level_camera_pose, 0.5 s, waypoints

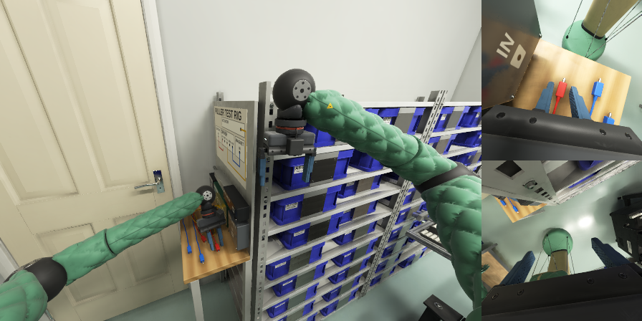R 113 188 377, 0 100 0, 99 0 16, 110. L -100 559 507, 25 87 -42, -86 0 -51, 31. Camera 1456, 0 34 94, 100 0 0
R528547344500600500599500516110 L475640377525587458414500449031

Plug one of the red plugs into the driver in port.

L474635377525587458414500449000
